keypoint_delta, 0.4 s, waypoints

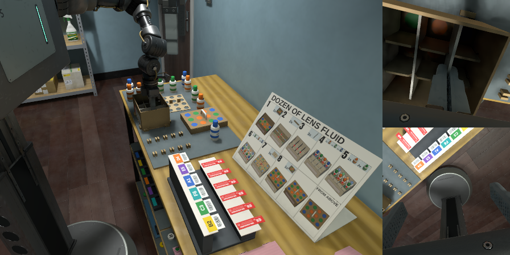R -28 167 554, 0 100 0, -9 0 -100, 110. L -172 638 1059, 0 100 0, 37 0 -93, 2. Base. Camera 730, 0 58 82, 100 -1 0

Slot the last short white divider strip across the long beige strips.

R500500500 L499526500499499505503499496 B500500500
